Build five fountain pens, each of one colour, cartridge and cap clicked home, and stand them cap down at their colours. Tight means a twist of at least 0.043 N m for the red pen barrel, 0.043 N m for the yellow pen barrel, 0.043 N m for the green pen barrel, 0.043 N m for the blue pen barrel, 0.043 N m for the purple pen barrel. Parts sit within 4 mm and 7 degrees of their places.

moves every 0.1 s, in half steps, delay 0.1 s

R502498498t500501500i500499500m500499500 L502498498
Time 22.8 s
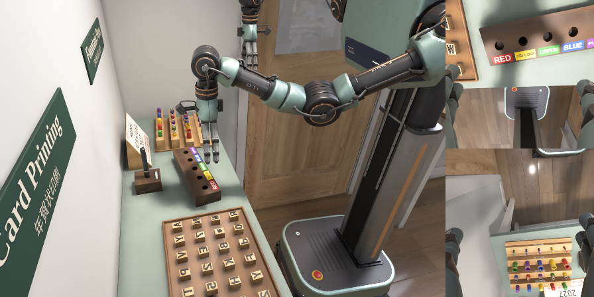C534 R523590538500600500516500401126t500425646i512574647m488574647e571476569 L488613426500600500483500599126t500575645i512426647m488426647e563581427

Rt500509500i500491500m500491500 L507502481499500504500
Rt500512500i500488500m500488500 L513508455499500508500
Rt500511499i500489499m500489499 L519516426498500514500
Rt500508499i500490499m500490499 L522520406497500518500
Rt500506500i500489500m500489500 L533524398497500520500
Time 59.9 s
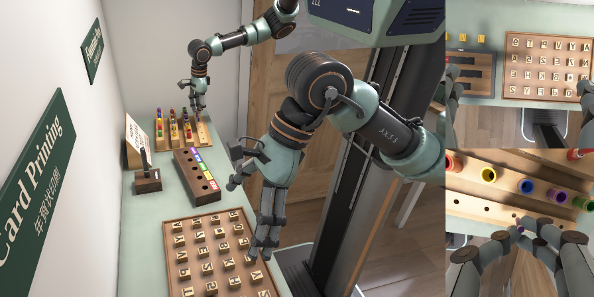C534 R472628514492599508449489586000t500493645i512508647m488503644e550551535 L508588335464593490473500596126t500575645i512426647m488426647e598572347

R406484478503500509500
R412496479503500509500
R436506482501500506500
R461512488501500504500
R484508496
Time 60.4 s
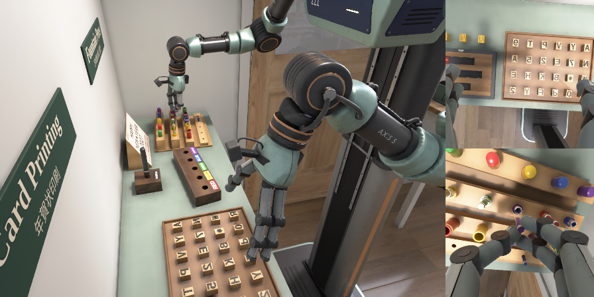C534 R451626509487599509450485586000t500493645i512508647m488502644e537560522 L507589335465593490473500596126t500575645i512426647m488426647e598572347

R498502500
hold
hold
R502502502496500499500
R501506504492500499500
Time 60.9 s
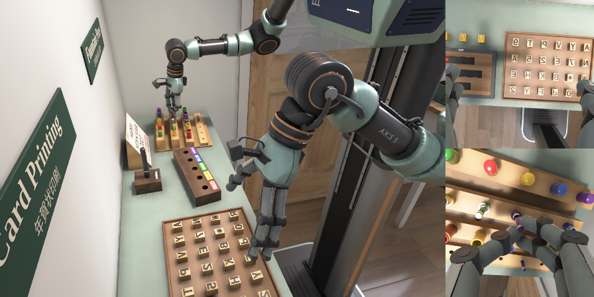C534 R449627509486599510450485585000t500493645i512508647m488502644e535561520 L508588335464593490473500596126t500575645i512426647m488426647e598572347

R501510504
R504514503
hold
hold
hold
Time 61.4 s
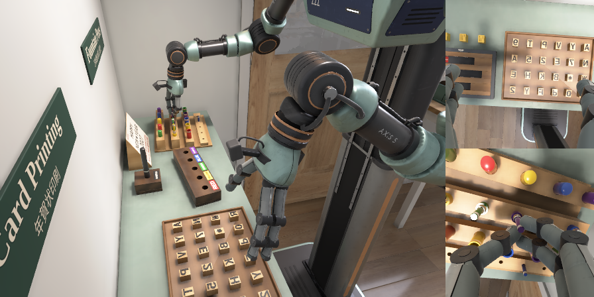C534 R450630510487599506450488586000t500493645i512508647m488502644e535561520 L508588335464593490473500596126t500575645i512426647m488426647e598572347

R502502498t500504498i500494497m500499499
R502506498t500499500i500499500m500499500
Rt500498500i500501500m500502500
R502496500t500498500i500503500m500503500
R502476500t500497500i500504500m500505500
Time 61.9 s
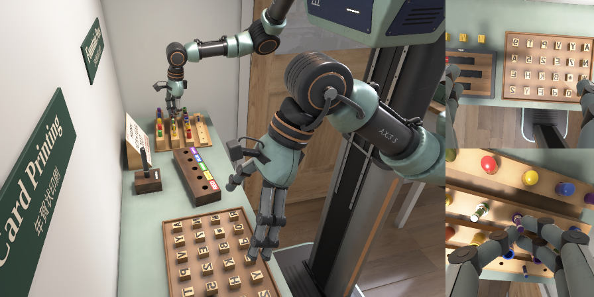C534 R450631510487599506450488586000t500491645i512510647m488503644e535561520 L508588335464593490473500596126t500575645i512426647m488426647e598572347

R504458503t500492500i500508499m500510501
R519460511m500510501
R537476526500500498500i500504500m500509502
R561492541501500494500
R575500552501500494500t500499500
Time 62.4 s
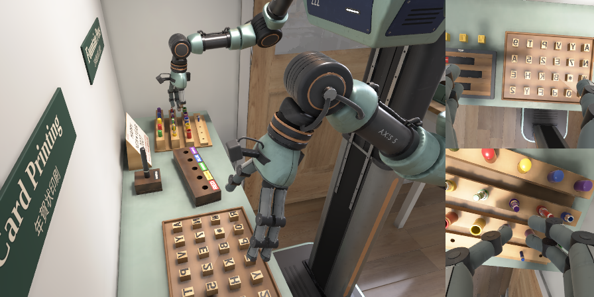C534 R454624513487599507450488586016t500483645i512517647m488515646e537557527 L508588335464593490473500596126t500575645i512426647m488426647e598572347

R585506557501500494500
R577508554501500494500m500501500
R559526541
R539546526501500496500
R521558511
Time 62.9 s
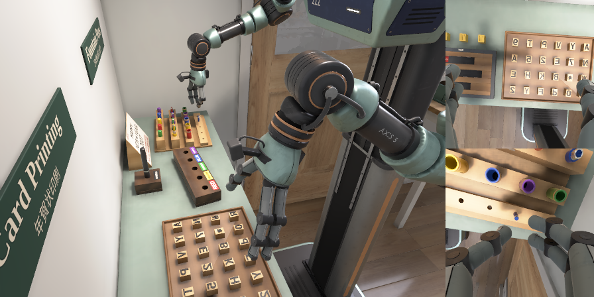C534 R472629526492599508450489586018t500482645i512518647m488517646e547541544 L508588336464593490473500596126t500575645i512426647m488426647e598572347

R506552501
R502532498
R502510498
hold
hold
